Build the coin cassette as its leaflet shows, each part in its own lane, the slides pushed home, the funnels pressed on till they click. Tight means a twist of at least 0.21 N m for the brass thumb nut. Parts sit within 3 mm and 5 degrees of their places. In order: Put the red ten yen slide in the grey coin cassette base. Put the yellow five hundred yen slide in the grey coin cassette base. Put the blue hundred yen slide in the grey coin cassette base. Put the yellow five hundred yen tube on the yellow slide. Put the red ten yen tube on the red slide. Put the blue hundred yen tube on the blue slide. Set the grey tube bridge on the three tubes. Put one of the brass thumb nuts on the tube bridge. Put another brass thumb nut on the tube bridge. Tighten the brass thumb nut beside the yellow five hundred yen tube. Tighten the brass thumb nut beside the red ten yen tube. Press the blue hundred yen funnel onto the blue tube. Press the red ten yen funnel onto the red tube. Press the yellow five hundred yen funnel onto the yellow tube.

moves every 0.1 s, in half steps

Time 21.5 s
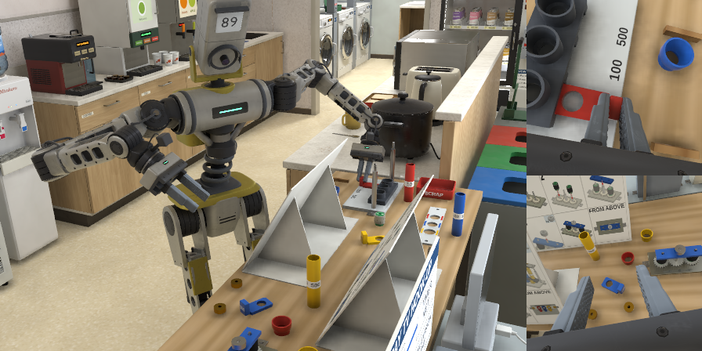C521 R465626542576560475469500405051e365617591 L581690719474580446410500544018e541603770

hold
hold
hold
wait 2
L508470515
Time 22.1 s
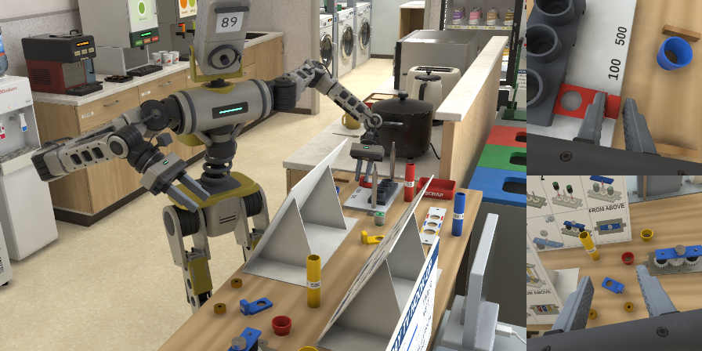C521 R465626542576560475469500405051e365617591 L581690719474580446410500544021e540603770

L509444525e476482508
L489446506504496498500e466472510
L466460474507494498529e464470510
L465460441510488495500e476460502
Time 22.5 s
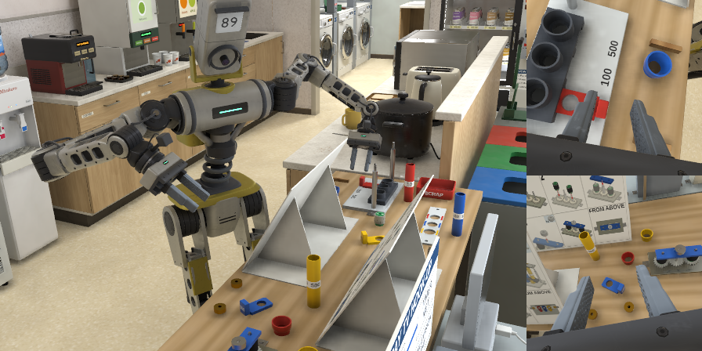C521 R465626542576560475469500405051e365617591 L577678718477583448408500540050e534598772

L481458417514484494500e501452493
L513466406517482494500e540462480
L547478405515478495500e574478467
L569490408514476497500e592494457
